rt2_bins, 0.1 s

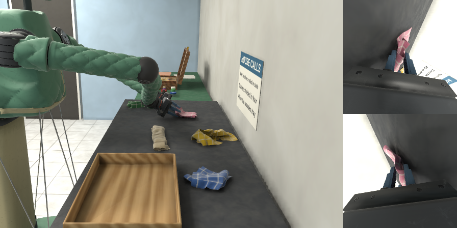R 760 360 881, 85 24 -46, -47 0 -88, 22. L 760 450 883, 86 -24 -46, 47 -1 88, 22. Base. Camera 720 -1458 1431, 0 96 -29, 100 0 2

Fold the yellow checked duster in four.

0 120 127 130 128 131 128 204 121 130 130 128 130 128 205 128 128 128
